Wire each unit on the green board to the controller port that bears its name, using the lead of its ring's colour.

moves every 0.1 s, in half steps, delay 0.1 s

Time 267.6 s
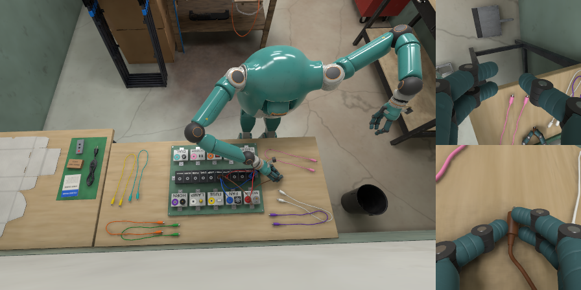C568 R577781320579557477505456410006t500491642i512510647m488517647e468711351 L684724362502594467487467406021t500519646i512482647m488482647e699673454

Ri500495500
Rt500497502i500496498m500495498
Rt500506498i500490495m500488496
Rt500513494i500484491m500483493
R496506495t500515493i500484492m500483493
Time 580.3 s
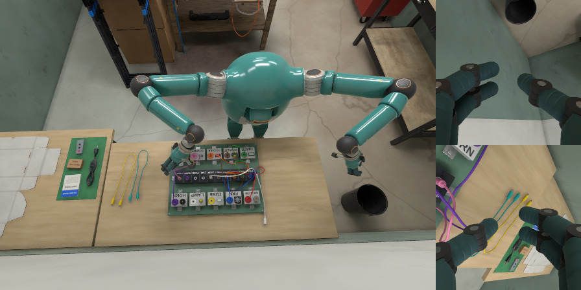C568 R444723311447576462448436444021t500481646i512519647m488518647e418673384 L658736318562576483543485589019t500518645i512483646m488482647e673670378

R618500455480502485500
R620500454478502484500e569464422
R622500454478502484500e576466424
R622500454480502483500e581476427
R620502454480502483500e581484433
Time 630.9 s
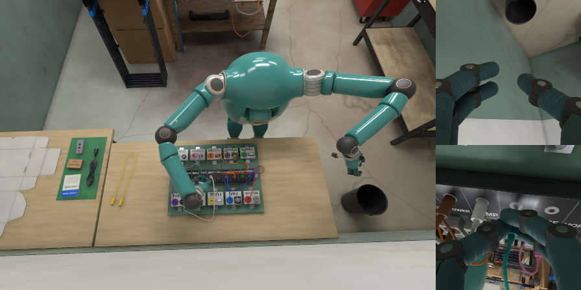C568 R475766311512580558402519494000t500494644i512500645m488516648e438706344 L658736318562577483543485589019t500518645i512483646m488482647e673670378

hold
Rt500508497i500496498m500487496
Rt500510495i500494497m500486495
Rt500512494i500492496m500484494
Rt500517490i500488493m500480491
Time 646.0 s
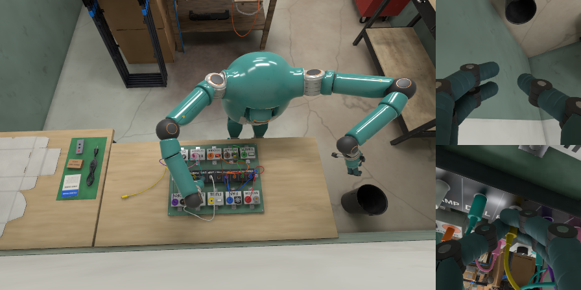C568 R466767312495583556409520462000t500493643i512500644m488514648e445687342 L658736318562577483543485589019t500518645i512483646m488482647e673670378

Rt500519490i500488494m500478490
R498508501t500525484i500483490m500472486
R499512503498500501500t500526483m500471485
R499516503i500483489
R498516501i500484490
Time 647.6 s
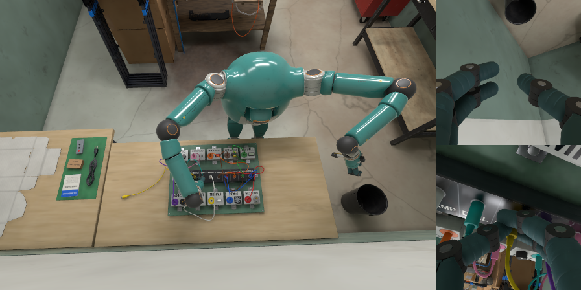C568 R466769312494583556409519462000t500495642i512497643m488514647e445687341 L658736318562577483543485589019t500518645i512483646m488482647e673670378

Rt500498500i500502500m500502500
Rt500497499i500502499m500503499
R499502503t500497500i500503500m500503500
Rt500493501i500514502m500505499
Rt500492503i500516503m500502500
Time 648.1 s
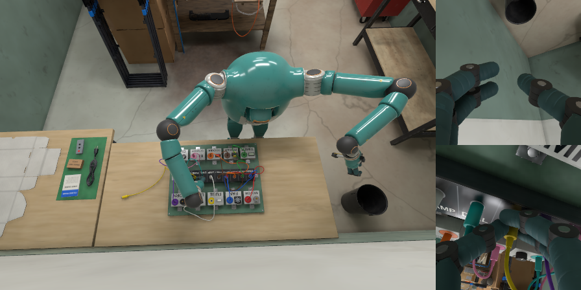C568 R465770312495583556409519462000t500492642i512500643m488518647e445687341 L658736318562577483543485589019t500518645i512483646m488482647e673670378

Rt500492503m500499500
Ri500508502m500498500
Ri500507502
Ri500507502
Rt500499500i500508502
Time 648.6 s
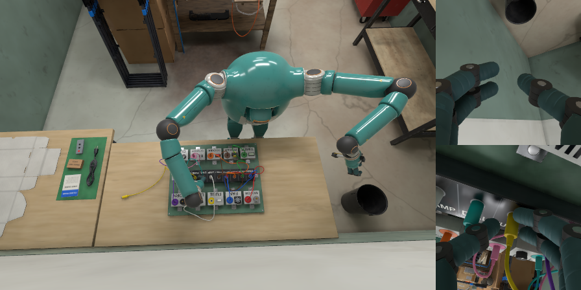C568 R465769312495583556409519462016t500483645i512513645m488518647e445687341 L658736318562577483543485589019t500518645i512483646m488482647e673670378

Ri500508502
Ri500508502
R499500498t500499500i500508503
R499484492i500508503
R499464485i500508503
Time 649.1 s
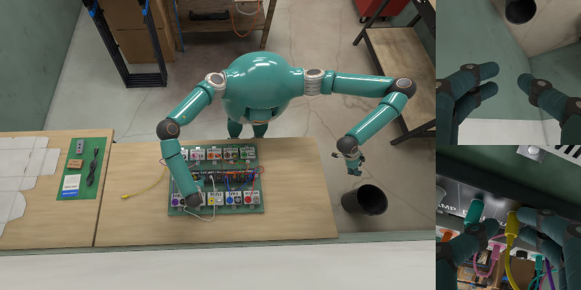C568 R466769312495583556409519462018t500482645i512516646m488518647e445687341 L658736318562577483543485589019t500518645i512483646m488482647e672670378

R500440475i500500501
R496422463497502505500t500499500i500497499
R481412449489506518500i500496498
R465408438481512532500
R443416441475516538500e525458498
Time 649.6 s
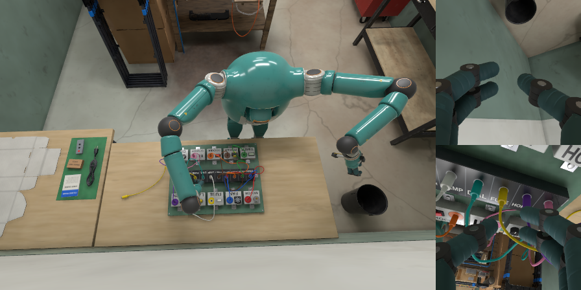C568 R463752303491585552408513464021t500481645i512520647m488518647e448681341 L658736318562576483543485589019t500518645i512483646m488482647e672670378

R422426448469518542500e513456508
R401442463465520541500e487462523
R391458481464518539500e467470534
R396468490466516532500e461472542
R410478496471514526500
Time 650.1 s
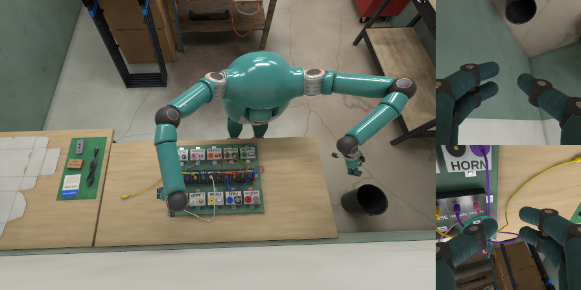C568 R437733290464589528407466486021t500480645i512519646m488518647e448670346 L658736318562577483543485589019t500518645i512483646m488482647e672670378

R430480498475510521500
R445488499482508514500
R455490498483506512500
R460492499485506511500e475506521
R462490500486506509500
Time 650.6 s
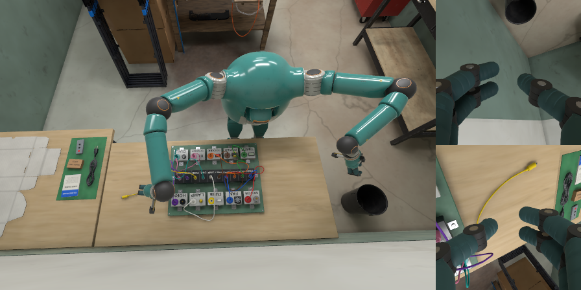C568 R420728289452586514413451503021t500480645i512519646m488518647e440668354 L658736318562577483543485589019t500518645i512483646m488482647e673670378

R464492499488506508500
R479496499
R494500500497500503500
R500500500
R500500500500500500500
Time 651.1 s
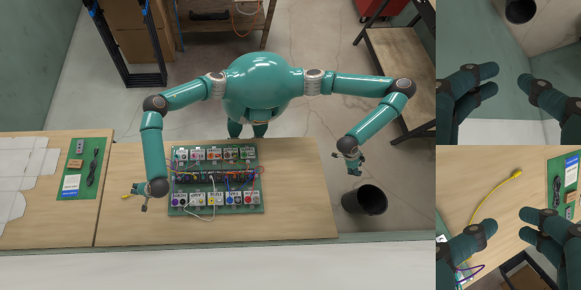C568 R414727289447585509416447510021t500480645i512519646m488518647e436669357 L658736318562577483543485589019t500518645i512483646m488482647e673670378

R500500500
hold
R502502499
R501506497
R500512494498500501500
R501518491497500503500e494518496
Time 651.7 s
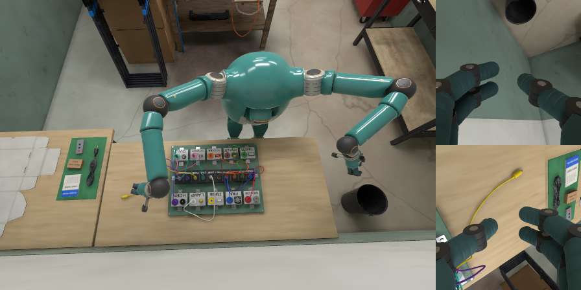C568 R414728289448585509416447510021t500480645i512519646m488518647e436669357 L658736318562577483543485589019t500518645i512483646m488482647e673670378

R501522489495500504500e490526495
R498528488495502504500e490530495
R497530484493502504500e493528492
R497536484491502505500e489534493
R494538483489502504500e484540497
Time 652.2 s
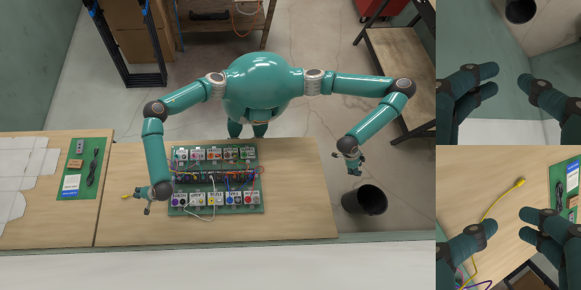C568 R413734286445583506418444513021t500480645i512519646m488518647e434675355 L658736318562577483543485589019t500518645i512483646m488482647e673670378

R489540485487504504500e483544499 Le502504499
R487538485485506505500e484546501
R484536489483508506500e481548506
R479540492483508506500e480550509
R473532494481510506500e479546513
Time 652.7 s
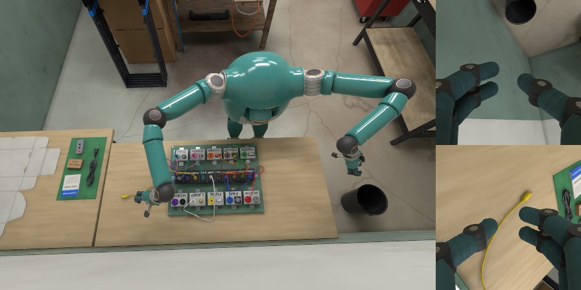C568 R410745281440580497422443526021t500480645i512519646m488518647e430688355 L658736318562577483543485589019t500518645i512483646m488482647e673670378

R466528499479512507500e478544518
R461526502479512507500e477546520
R457518504477512508500e478542522
R456516508477514508500e479540526
R451506512477516508500e480534528
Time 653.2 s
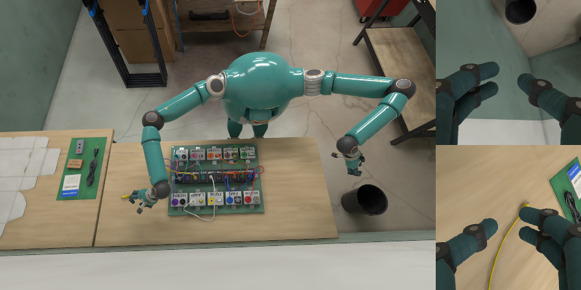C568 R399752281434575489430445546021t500480645i512519646m488518647e424700359 L658736318562577483543485589019t500518645i512483646m488482647e673671378

R448504515478516509500e480532530
R451502516480514511500e482530529
R453494518480514511500e484522528
R454492519482512510500e485520526
R458490520484512509500e487518525
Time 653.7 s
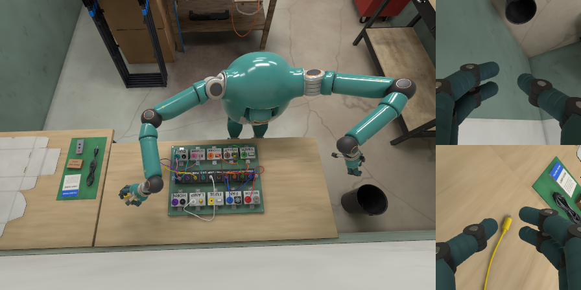C568 R385751285426566485443451566021t500480645i512519646m488518647e419708367 L658736318562577483543485589019t500518645i512483646m488482647e673670378

R464490518485510507500e489514523
R470490516487508506500e490510520
R475492513492506507500e494508513
R482492508496506506500e497504511
R489496506497504503500e498502507
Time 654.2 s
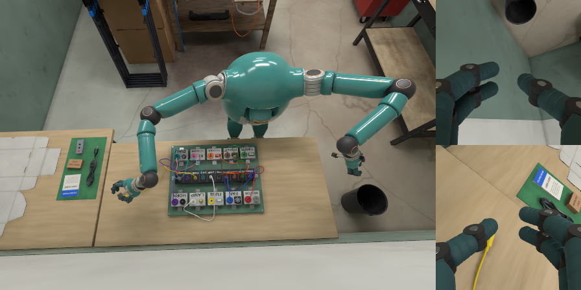C568 R376748289421559484452455575021t500480645i512519646m488518647e416712373 L658736318562577483543485589019t500518645i512483646m488482647e673671378

Re499502503
R500502500500500500500
R500498500
hold
R500502500
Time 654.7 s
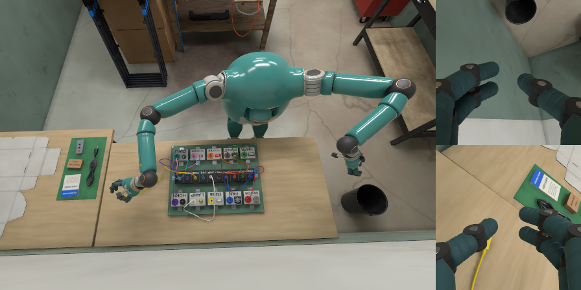C568 R375748290420558484453456576021t500480645i512519646m488518647e415712373 L658736318562577483543485589019t500518645i512483646m488482647e673671378

R500514500
R498532501
R496550499
R496562499
R496568499
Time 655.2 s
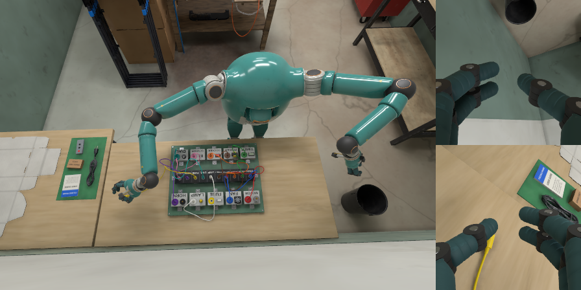C568 R375756290420558484453456576021t500480645i512519646m488518647e416715373 L658736318562577483543485589019t500518645i512483646m488482647e673671378

R494566500
R496558499
R498546501
R498526501
R500510500
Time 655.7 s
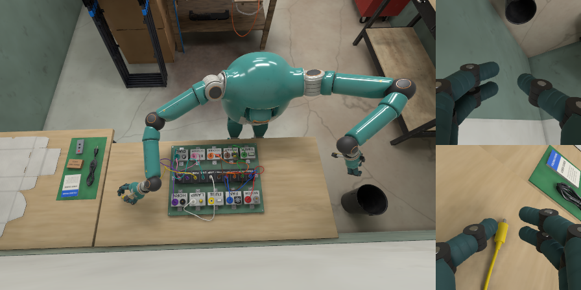C568 R373772290420558484453456576021t500480645i512519646m488518647e418724372 L658736318562577483543485589019t500518645i512483646m488482647e673671378

hold
hold
R499518503
R498536507
R497540505500502500500e506512498
R499532503
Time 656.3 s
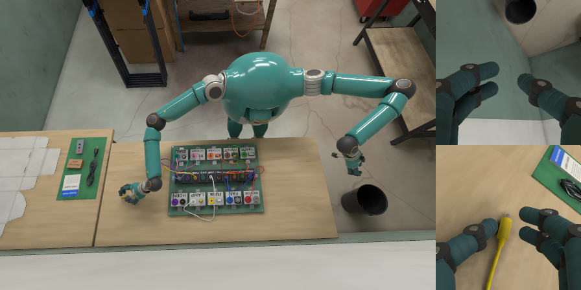C568 R373776290420558484453456576021t500480645i512519646m488518647e418726372 L658736318562577483543485589019t500518645i512483646m488482647e673671378

R500526500
R501526502
R499526504t500502501i500495500m500494499
Rt500501502
Rm500494499
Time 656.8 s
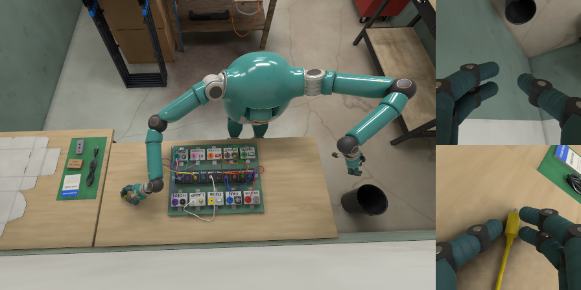C568 R373780289419557483454457578014t500486643i512518646m488518647e420728371 L658736318562577483543485589019t500518645i512483646m488482647e673670378

Rt500494503i500495500m500499500
Ri500495500
Ri500495500
Ri500495500
Ri500495500
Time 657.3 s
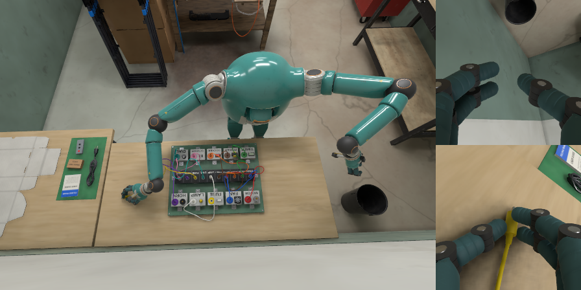C568 R373780290420557483454457577006t500490643i512511647m488515647e420728371 L658736318562577483543485589019t500518645i512483646m488482647e673670378

Ri500495500
Rt500499501i500497499m500496499
Rt500507498i500492496m500489496
Rt500515493i500487493m500483493
R498504507t500515493i500487493m500481492
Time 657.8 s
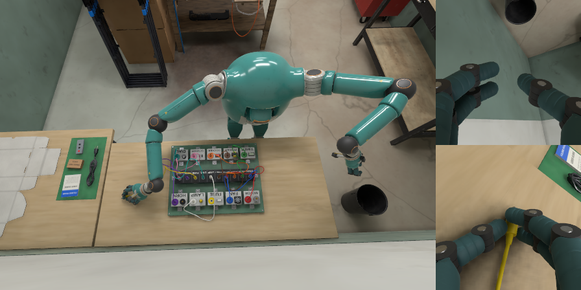C568 R373780290420557484454457577001t500491642i512504646m488515647e420728371 L658736318562577483543485589019t500518645i512483646m488482647e673670378

R497482505t500515493i500489494m500480491
R499460503m500479491
R500444500t500509496i500495497m500483493
R502458499t500503499i500499500m500488496
R500482500t500502499i500499500
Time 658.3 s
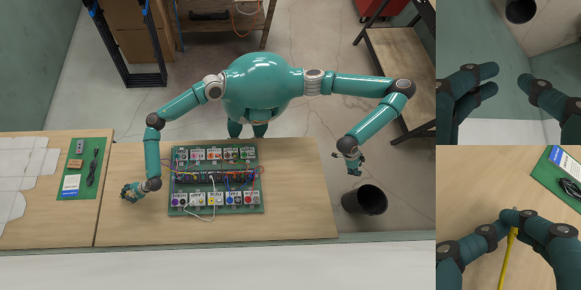C568 R373773291420558485453456577000t500493642i512499643m488514647e418724373 L657736318562576483543485589019t500518645i512483646m488482647e673670378

Rt500503499i500499500m500489496
Rt500505498
hold
R506490500504496499500
R515470499509490497500
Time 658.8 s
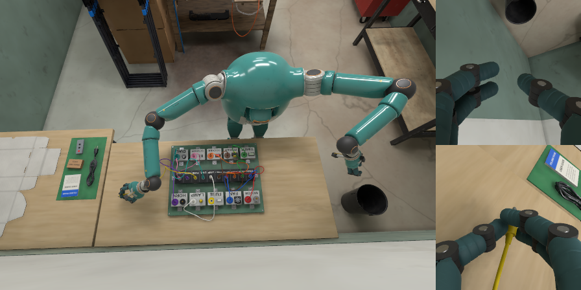C568 R373771291420558485453456577000t500491643i512500644m488514647e417723373 L658736318562577483543485589019t500518645i512483646m488482647e673670378

R521452501520482496500
R526442502528472497500
R527438499536462494500e488442515
R530434501542454494500
R532432500545446496500t500508497i500497498m500488496
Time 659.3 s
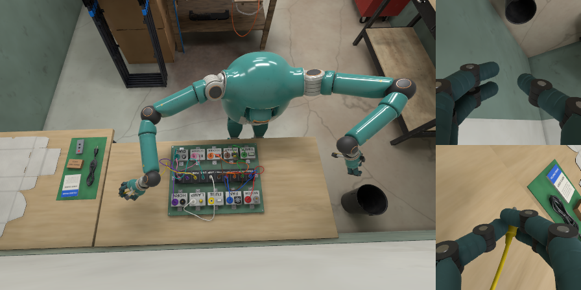C568 R379758291426564481437444554000t500491643i512500644m488514647e415713375 L658736318562576483543485589019t500518645i512483646m488482647e673670378

R536436501547442495500t500511495i500495497m500486495
R538436500545442496500t500513494i500493496m500484494
R542438501541440497500t500514493i500492496m500482492
R547442501537438498500t500516492i500491495m500480491
R551444502535438499500t500516491i500490494
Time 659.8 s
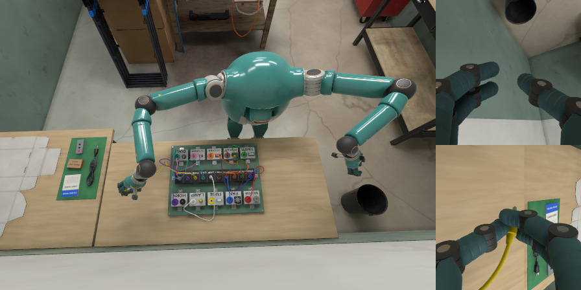C568 R390740291441576474424437488000t500492643i512499643m488514647e413699380 L658736318562576483543485589019t500518645i512483646m488482647e673670378

R554448503534436499500t500517491i500490495m500479491
R556450503532434502500
R556452503528432503500m500478490
R558454504527432504500
R560454503523432507500
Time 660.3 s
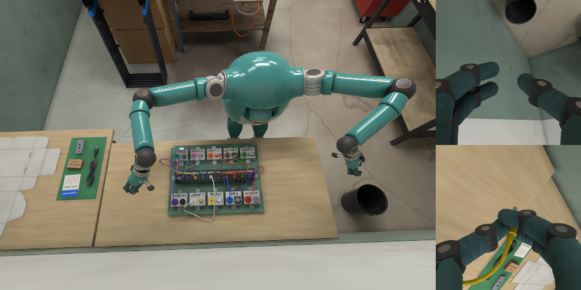C568 R406726292458585467451449430000t500493643i512498643m488514647e413692382 L658736318562576483543485589019t500518645i512483646m488482647e673670378

R564456502520430508500
R566460501518430509500
R566462501516430510500
R568466501514430510500t500514493i500492496m500480492
R571468498512428511500t500508496i500497498m500485494e508494485
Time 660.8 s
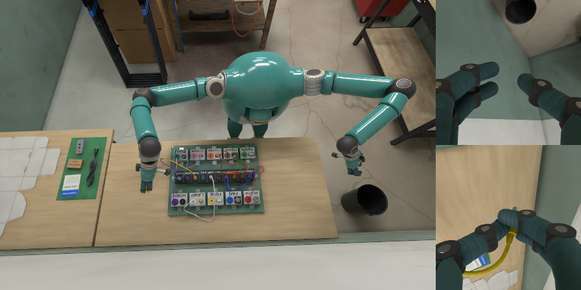C568 R424714293475589461511463408000t500493643i512498643m488514647e414690380 L658736318562576483543485589019t500518645i512483646m488482647e673670378

R572474495508428512500t500506498i500499499m500487495e508496480
R574480495504430511500t500505498m500488495e508508474
R575486492502428512500e508512474
R575496490502428514500t500507497i500498499e510512472
R578500487501428515500
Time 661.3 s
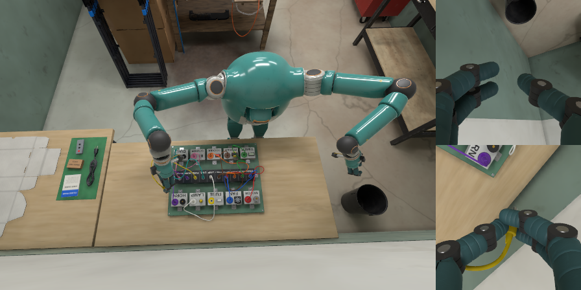C568 R444708291493590456571473435000t500492644i512499644m488514647e416691375 L658736318562577483543485589019t500518645i512483646m488482647e673670378

R578506487499428515500
R577508485496430514500
R577514485494430513500
R575522486492428513500
R571532485490430514500
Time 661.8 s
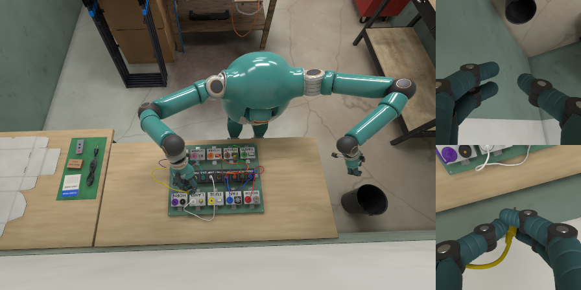C568 R466710288512589456599485496000t500492644i512499644m488514647e421696365 L658736318562577483543485589019t500518645i512483646m488482647e673670378

R561544488488430515500
R550558492485430513500
R532568496483430512500
R516576499480432511500
R507584502478434511500
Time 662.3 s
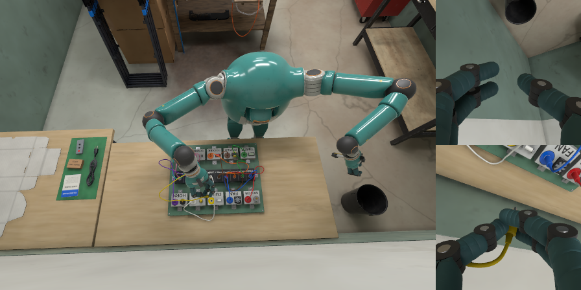C568 R482723285529586459580501560000t500492644i512499644m488514647e422705361 L658736318562577483543485589019t500518645i512483646m488482647e673670378

R501590502478438511500e483538531
R499596503482452508500
R499596504489474504500
R501586504496490501500
R501566502
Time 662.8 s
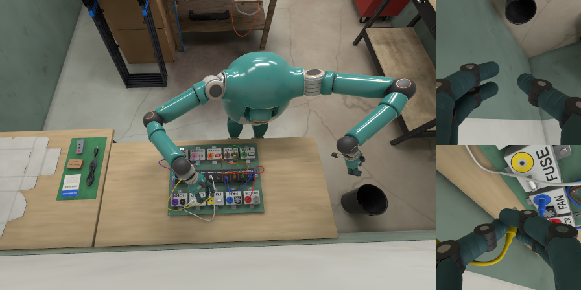C568 R483748286542582462543519588000t500492644i512499644m488514647e418716369 L658736318562577483543485589019t500518645i512483646m488482647e673670378

R503550501
R504544501
R504532499
R500514500
hold
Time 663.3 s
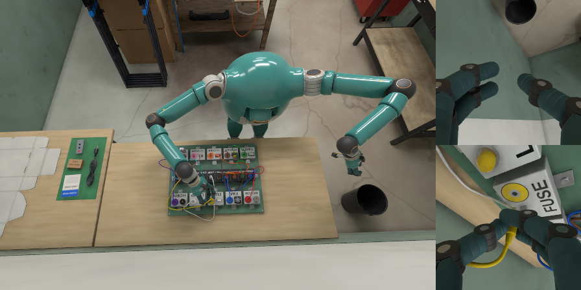C568 R484762286542582462542519589000t500492644i512499644m488514647e419723370 L658736318562577483543485589019t500518645i512483646m488482647e673670378

hold
hold
R496506499499500504500
R494514500499500509500
R496516499
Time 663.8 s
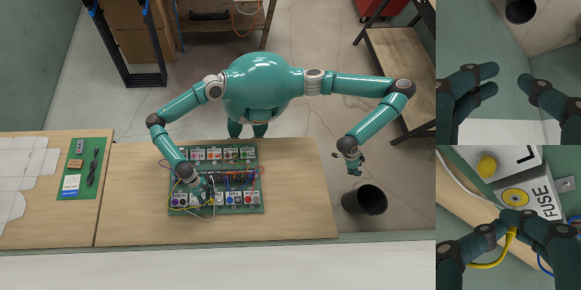C568 R483763286540583462542520588000t500492644i512499644m488514647e419723370 L658736318562577483543485589019t500518645i512483646m488482647e673670378

R500514500
R500512500
R500510500
R498506501
hold
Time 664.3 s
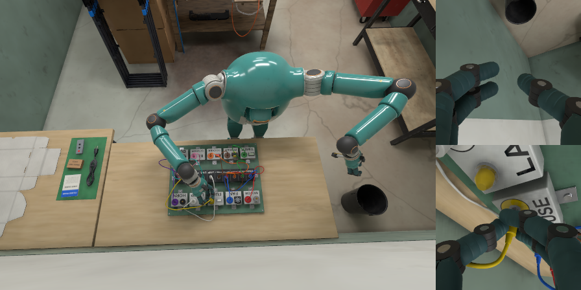C568 R483767286539584461542521588000t500492644i512499644m488514647e419724370 L658736318562577483543485589019t500518645i512483646m488482647e673670378

R500502500t500508497i500497499
Rt500510495i500495498m500486495
Rt500515493i500492496m500482493
R501506502503500501500t500522487i500486492m500476489
R503510501503500503500t500526484i500484490m500473487
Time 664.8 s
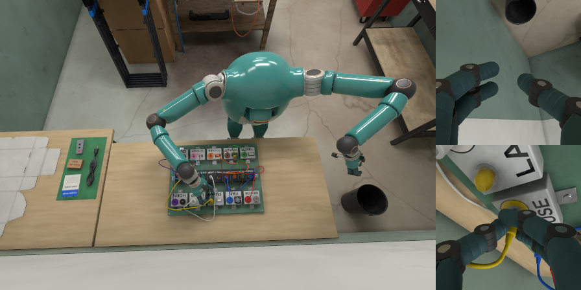C568 R483767286539584462542521588000t500492644i512498644m488513647e419724370 L658736318562577483543485589019t500518645i512483646m488482647e673670378

R502512499t500526482i500483489m500471485
R500514500t500526483
R498518501
R498520501
R500518500
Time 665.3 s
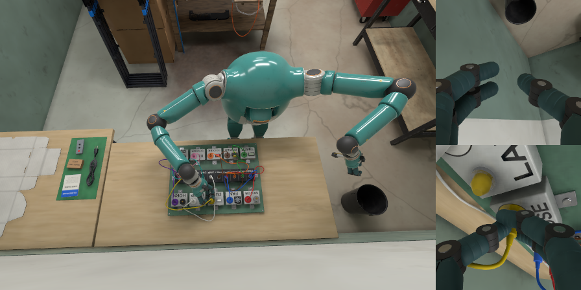C568 R483769286538584462541521589000t500494642i512496643m488513647e419725370 L658736318562577483543485589019t500518645i512483646m488482647e673670378

hold
hold
R499506503
R499502503t500524485i500485491m500472486
R500500500t500517490i500493495m500479490
